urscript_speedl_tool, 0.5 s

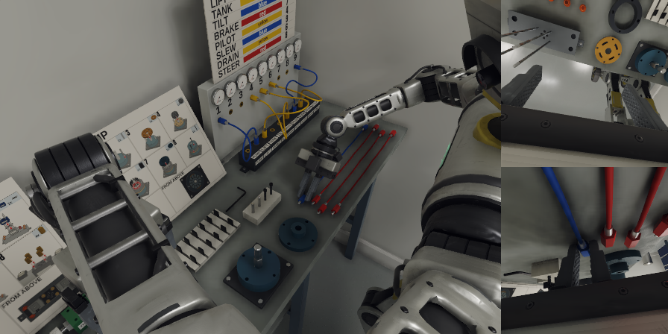R 126 719 675, -39 77 -51, 79 0 -61, 15. L -167 418 232, 0 100 0, 57 0 82, 110. Base. Camera 735, -3 67 74, 100 4 0

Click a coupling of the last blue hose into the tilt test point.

speedl(in_tool([-0.045, -0.023, -0.137, 0.19, 0.36, -0.40]), a=5) # right
rq_move(255) # right
speedl(in_tool([0.000, 0.000, 0.000, 0.00, 0.00, 0.00]), a=5) # left
rq_move(0) # left
set_base([0.000, 0.000, 0.000])
